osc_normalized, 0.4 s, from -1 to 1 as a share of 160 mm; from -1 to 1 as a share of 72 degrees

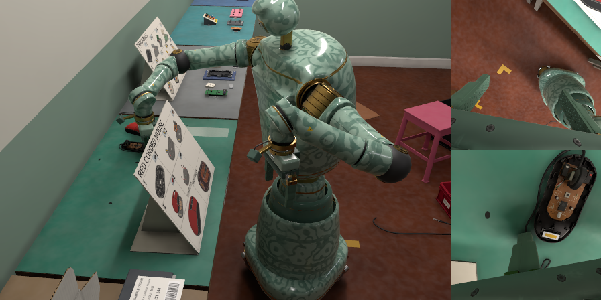R 578 -152 18, 0 -1 -100, -6 -100 1, 0. L 339 441 197, 0 0 -100, 0 -100 0, 110. Base. Camera 777 1270 903, -28 -80 -53, -94 34 -1

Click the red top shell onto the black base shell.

[0.219, 0.045, 0.005, 0.000, 0.000, 0.000, 0.96, 0.000, 0.000, 0.000, 0.000, 0.000, 0.000, -1.00, 0.000, 0.000, 0.000]
